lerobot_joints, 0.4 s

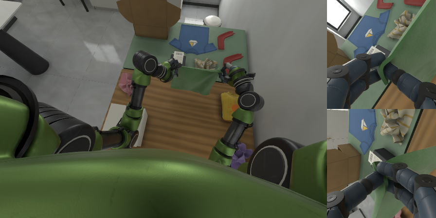R joints 16 -11 136 51 -48 136, 544 -230 326, 73 21 -66, -60 -27 -75, 0, tips 0 -5 144, 12 3 146, -12 5 147. L joints -16 6 130 33 -108 39, 541 11 327, 78 -36 -50, -62 -49 -62, 0, tips 0 7 145, 12 -4 147, -12 -4 147. Torso joints 672. Base. Camera 88 8 871, 35 5 -93, 15 -99 0
{"right_j1.pos": 16.0, "right_j2.pos": -11.4, "right_j3.pos": 135.6, "right_j4.pos": 50.9, "right_j5.pos": -48.5, "right_j6.pos": 135.8, "right_grip.pos": 0, "right_thumb_x.pos": 0.0, "right_thumb_y.pos": -4.6, "right_thumb_z.pos": 143.9, "right_index_x.pos": 11.5, "right_index_y.pos": 3.3, "right_index_z.pos": 146.1, "right_middle_x.pos": -11.5, "right_middle_y.pos": 4.8, "right_middle_z.pos": 147.1, "left_j1.pos": -15.9, "left_j2.pos": 5.7, "left_j3.pos": 130.0, "left_j4.pos": 32.7, "left_j5.pos": -108.0, "left_j6.pos": 39.1, "left_grip.pos": 0, "left_thumb_x.pos": 0.0, "left_thumb_y.pos": 6.9, "left_thumb_z.pos": 145.3, "left_index_x.pos": 11.5, "left_index_y.pos": -3.9, "left_index_z.pos": 147.1, "left_middle_x.pos": -11.5, "left_middle_y.pos": -4.4, "left_middle_z.pos": 147.3, "t1.pos": 671.8, "forward.pos": 0.0, "left.pos": 0.0, "turn_left.pos": 0.0}

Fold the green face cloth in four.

{"right_j1.pos": 15.8, "right_j2.pos": -11.5, "right_j3.pos": 136.9, "right_j4.pos": 47.5, "right_j5.pos": -51.5, "right_j6.pos": 138.5, "right_grip.pos": 0, "right_thumb_x.pos": 0.0, "right_thumb_y.pos": 24.6, "right_thumb_z.pos": 124.7, "right_index_x.pos": 11.5, "right_index_y.pos": -20.3, "right_index_z.pos": 132.4, "right_middle_x.pos": -11.5, "right_middle_y.pos": -21.4, "right_middle_z.pos": 131.1, "left_j1.pos": -16.9, "left_j2.pos": 5.4, "left_j3.pos": 130.5, "left_j4.pos": 32.3, "left_j5.pos": -109.5, "left_j6.pos": 40.7, "left_grip.pos": 0, "left_thumb_x.pos": 0.0, "left_thumb_y.pos": -25.4, "left_thumb_z.pos": 124.5, "left_index_x.pos": 11.5, "left_index_y.pos": 21.1, "left_index_z.pos": 132.0, "left_middle_x.pos": -11.5, "left_middle_y.pos": 21.5, "left_middle_z.pos": 132.0, "t1.pos": 671.8, "forward.pos": 0.0, "left.pos": 0.2, "turn_left.pos": 0.0}
